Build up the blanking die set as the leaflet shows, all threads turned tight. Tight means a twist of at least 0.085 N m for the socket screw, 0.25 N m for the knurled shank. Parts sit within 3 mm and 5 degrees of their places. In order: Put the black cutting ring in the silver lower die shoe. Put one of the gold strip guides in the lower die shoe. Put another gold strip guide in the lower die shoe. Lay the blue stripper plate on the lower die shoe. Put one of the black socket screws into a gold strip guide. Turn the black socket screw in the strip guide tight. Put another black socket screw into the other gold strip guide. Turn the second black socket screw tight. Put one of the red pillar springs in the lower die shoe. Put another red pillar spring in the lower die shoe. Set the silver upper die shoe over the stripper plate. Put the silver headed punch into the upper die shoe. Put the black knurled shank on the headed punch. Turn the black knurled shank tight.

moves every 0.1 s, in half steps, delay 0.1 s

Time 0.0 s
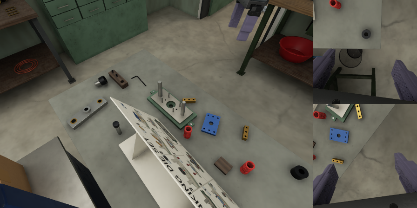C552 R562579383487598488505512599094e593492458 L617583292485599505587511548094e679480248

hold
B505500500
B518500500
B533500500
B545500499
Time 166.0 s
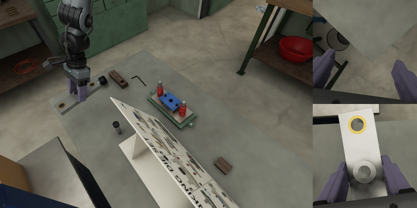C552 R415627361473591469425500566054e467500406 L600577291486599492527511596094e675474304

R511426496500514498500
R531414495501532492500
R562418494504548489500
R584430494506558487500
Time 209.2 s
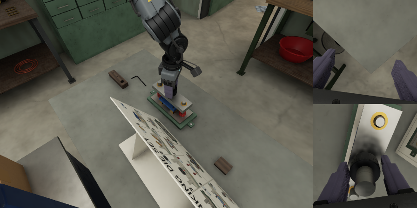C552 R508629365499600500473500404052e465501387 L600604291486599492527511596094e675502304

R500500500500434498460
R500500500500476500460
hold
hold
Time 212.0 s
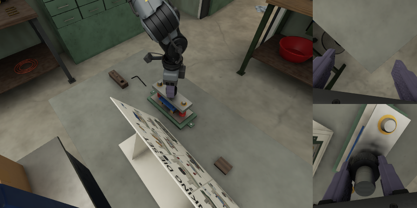C552 R509629365500600500530500595043e464506397 L600604291486599492527511596094e675502304

R500500500500616500500
R500500500500618500500
R500500500500618500500
R500500500500618500500
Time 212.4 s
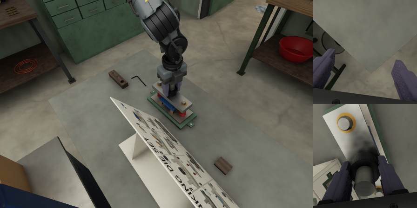C552 R509629365500600500593500537043e464507397 L600604291486599492527511596094e675502304

R500500500500618500500
R500500500500618500500
R500500500500616500500
R500500500500608500500
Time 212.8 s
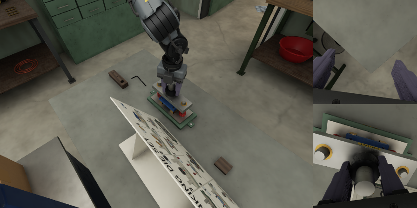C552 R509629365500600500587500451043e464507398 L600604291486599492527511596094e675502304

R500500500500568500500
R500500500500524500500
hold
hold
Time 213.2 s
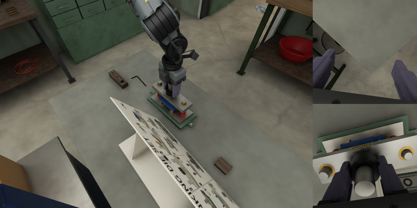C552 R509629365500600500560500420043e464508398 L600604291486599492527511596094e675502304

R500500500500500500510
R500500500500500500508
hold
hold
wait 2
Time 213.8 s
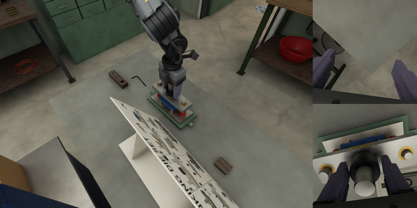C552 R509629365500600500560500420053e464508398 L600604291486599492527511596094e675502304

R500500500500474500500
R500500500500426500500
R500500500500394500500
R500500500500384500500
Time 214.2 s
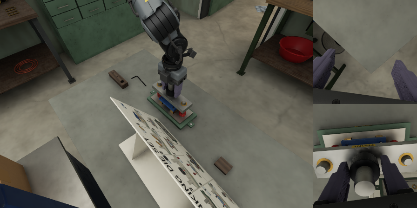C552 R509629365500600500579500438051e464508398 L600604291486599492527511596094e675502304

R500500500500382500500
R500500500500384500500
R500500500500384500500
R500500500500382500500
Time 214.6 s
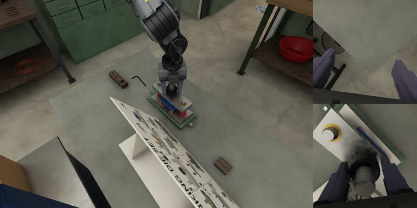C552 R509629365500600500598500521051e464507398 L600604291486599492527511596094e675502304

R500500500500384500500
R498500500500384500500
R498500500500382500500
R500500500500382500500
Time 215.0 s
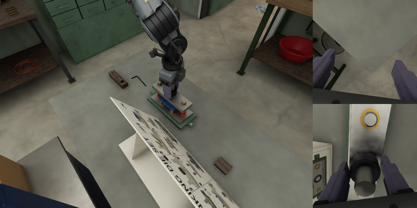C552 R508629365500600500545500589051e464507398 L600604291486599492527511596094e675502304

R502500500500382500500
R500500500500384500500
R500500500500384500500
R500500500500382500500
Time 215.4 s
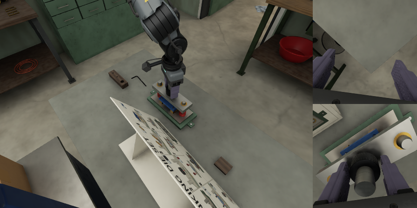C552 R508629365500600500459500591051e464508398 L600604291486599492527511596094e675502304

R500500500500382500500
R500500500498384500500
R500500500498384500500
R500500500500384500500e499496494 Le500500498
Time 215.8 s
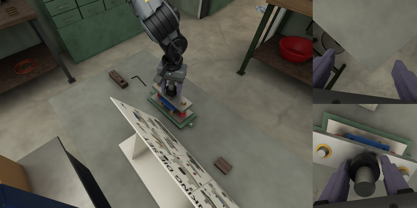C552 R508629365500600500403500525051e464507398 L600604291486599492527511596094e675502304

R500500498500384500500
R500500500500384500500
R500500500500382500500
R500500500500382500500
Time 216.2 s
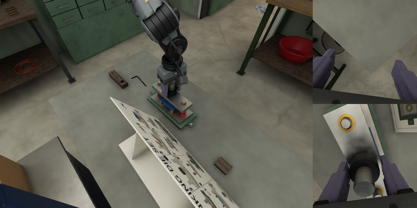C552 R508629365500600500419500441051e464507397 L600604291486599492527511596094e675502304

R500500500500384500500
R500500500500384500500
R500500500500410500460
R500500500500456500460
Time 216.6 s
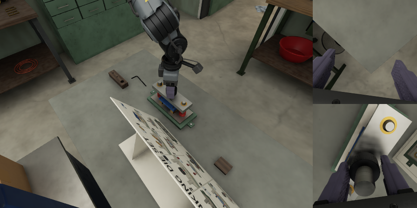C552 R508629365500600500495500400051e464507397 L600604291486599492527511596094e675502304

R500500500500488500460
hold
hold
R500500500500502500460
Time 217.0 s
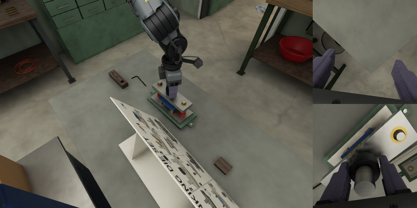C552 R508629365500600500515500401044e464506397 L600604291486599492527511596094e675502304

R500500500500500500490
R500500500500500500490
R500500500500526500490
R500500500500570500500
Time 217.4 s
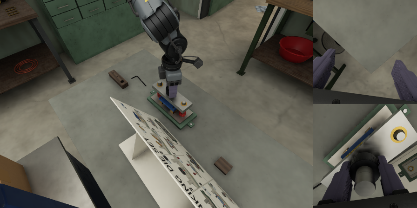C552 R508629365500600500514500401043e464506397 L600604291486599492527511596094e675502304

R500500500500598500500
R500500500500608500500
R500500500500610500500
R500500500500608500500
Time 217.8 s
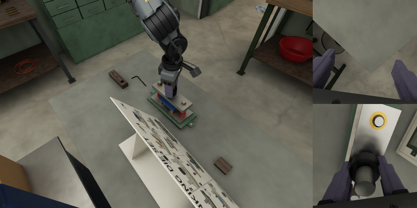C552 R508629365500600500451500413043e464507397 L600604291486599492527511596094e675502304

R500500498500608500500
R500500498500610500500
R500500498500610500500
R500500498500608500500
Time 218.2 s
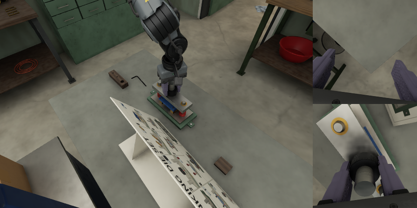C552 R509629365500600500403500477043e464508398 L600604291486599492527511596094e675502304

R500500498500608500500
R498500498500610500500
R498500498500610500500
R498500498500610500500
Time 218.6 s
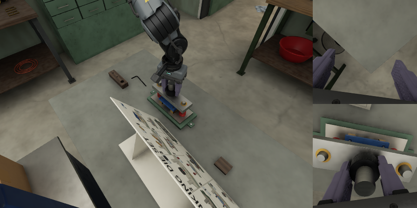C552 R509629365500600500417500556043e464508398 L600604291486599492527511596094e675502304

R498500500500608500500
R498500500500610502500
R498500500500610502500
R498500500500608500500
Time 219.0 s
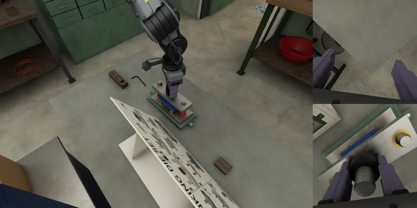C552 R509629365500600500486500599043e464508398 L600604291486599492527511596094e675502304

R498500500500608500500
R498500500500610500500
R498500500500610500500
R498500500500610500500
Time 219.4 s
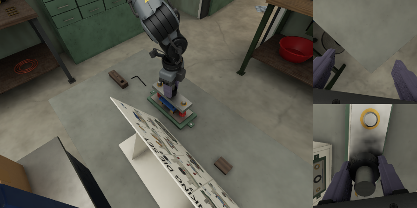C552 R509629365500600500563500578043e464508399 L600604291486599492527511596094e675502304

R498500500500610500500
R500500500500610500500
R500500500500586500500
R500500500500544500500
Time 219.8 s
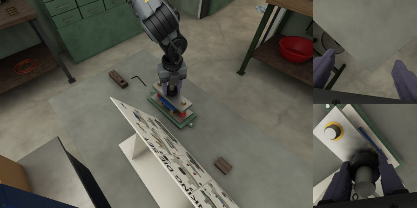C552 R509629365500600500600500507043e464508399 L600604291486599492527511596094e675502304

hold
hold
R500500500500504500510
R500500500500504500509
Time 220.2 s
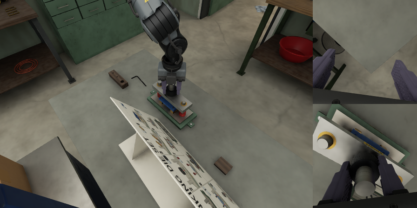C552 R509629365500600500599500490043e464508399 L600604291486599492527511596094e675502304

hold
hold
hold
hold
hold
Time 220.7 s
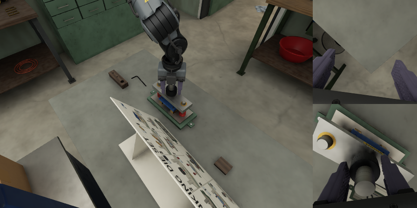C552 R509629365500600500599500488052e464508399 L600604291486599492527511596094e675502304

hold
R500478500e499468482
R498456502500500500528e502434464
R490440510
R482434521
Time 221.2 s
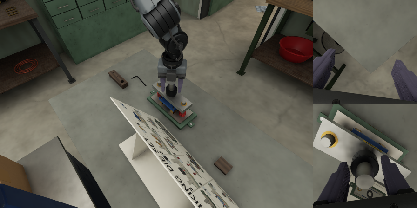C552 R508625365500600500599500488052e464501395 L600604291486599493527511596094e675502304

R467442539
R454454553
R457468551
R467478539
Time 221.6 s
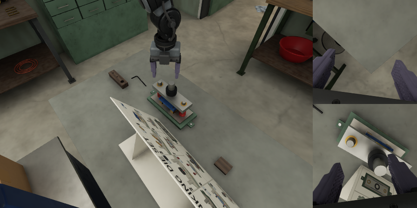C552 R502612373500600500599500488080e471474388 L600604291486599492527511596094e675502304

R484490520
hold
R500500500
hold
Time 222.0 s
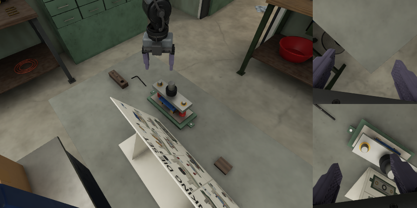C552 R497609379500600500599500488080e473468388 L600604291486599492527511596094e675502304

R498500502
R490496512
R477492527
R465486541
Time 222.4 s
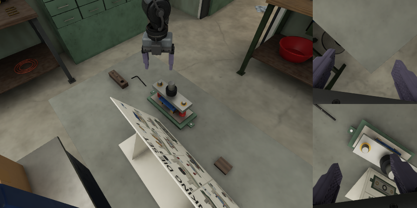C552 R497609380500600500599500488080e474467388 L600604291486599492527511596094e675502304

R457484551
R452482557
R452482555
R462486544
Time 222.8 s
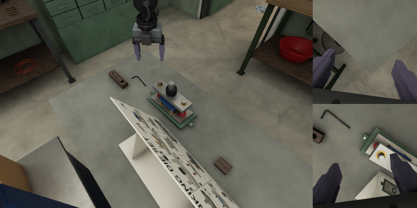C552 R488606390500600500599500488080e477460390 L600604291486599492527511596094e675502304

R470490533
R485494518
hold
hold
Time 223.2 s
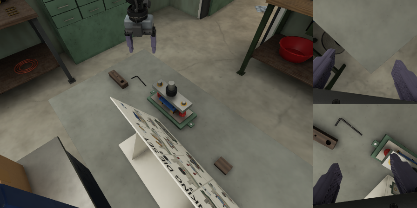C552 R481603398500600500599500488080e479458392 L600604291486599492527511596094e675502304

hold
hold
hold
hold
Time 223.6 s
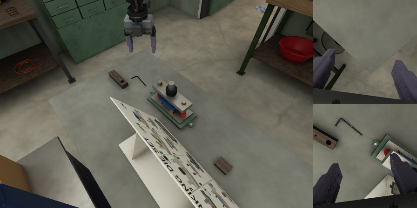C552 R481603398500600500599500488080e479458392 L600604291486599492527511596094e675502304

hold
hold
hold
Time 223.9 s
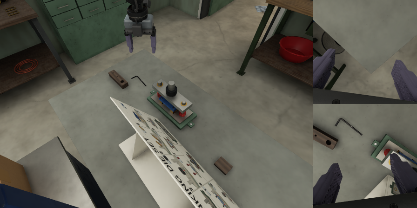C552 R481603398500600500599500488080e479458392 L600604291486599492527511596094e675502304

hold
hold
hold
hold
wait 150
done
